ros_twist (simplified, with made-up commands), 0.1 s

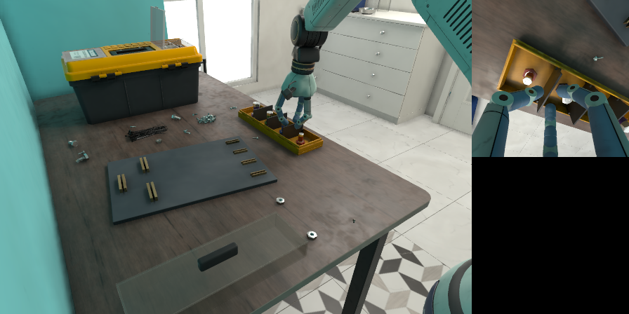R 381 -443 61, 7 -1 -100, 80 -60 7, 25, tips 0 -20 146, 18 10 147, -18 10 147. Base. Camera 210 374 453, 34 -78 -53, -92 -39 -1

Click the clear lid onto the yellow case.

twist: {linear: {x: -0.004, y: 0.022, z: 0.071}, angular: {x: 0.00, y: 0.00, z: 0.00}}
gripper: {position: 0.025}
thumb: {thumb_x: 0.000, thumb_y: 0.000, thumb_z: 0.000}
index: {index_x: 0.000, index_y: 0.000, index_z: 0.000}
middle: {middle_x: 0.000, middle_y: 0.000, middle_z: 0.000}
cmd_vel: {linear: {x: 0.000, y: 0.000}, angular: {z: 0.00}}
